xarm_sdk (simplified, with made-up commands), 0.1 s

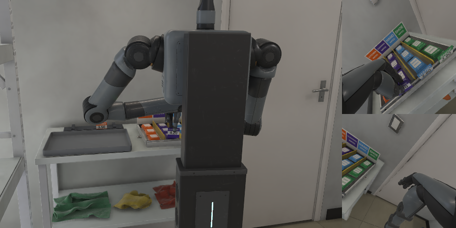R 424 -316 252, 0 0 -100, 100 0 0, 96, tips 17 -13 122, 29 106 123, 6 107 125, -18 107 121. L 375 61 85, -1 1 -100, -100 -6 0, 0, tips 17 -37 123, 24 -53 125, 6 -54 125, -13 -41 58. Base. Camera -1057 232 511, 97 -10 -24, -10 -99 2
right.set_servo_cartesian([423.9, -315.9, 251.6, -180.0, 0.0, 90.0])
right.set_gripper_position(850)
right.move_thumb(16.8, -12.7, 121.9)
right.move_index(29.1, 106.0, 123.5)
right.move_middle(5.6, 107.0, 124.6)
right.move_ring(-18.0, 106.8, 121.1)
left.set_servo_cartesian([375.5, 60.7, 85.0, 179.8, 0.7, -86.5])
left.set_gripper_position(0)
left.move_thumb(16.8, -37.3, 123.4)
left.move_index(24.0, -53.4, 125.3)
left.move_middle(5.6, -54.3, 124.5)
left.move_ring(-13.4, -41.2, 58.1)
base.move(0.0, 0.0, 0.0)

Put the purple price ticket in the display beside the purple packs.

right.set_servo_cartesian([424.0, -315.4, 251.8, -180.0, 0.0, 90.0])
left.set_servo_cartesian([375.1, 61.4, 82.0, 179.6, 0.5, -86.5])
left.set_gripper_position(4)
left.move_thumb(17.8, -44.7, 121.1)
left.move_index(24.1, -48.9, 123.9)
left.move_middle(5.6, -52.1, 123.5)
left.move_ring(-13.2, -41.2, 58.0)
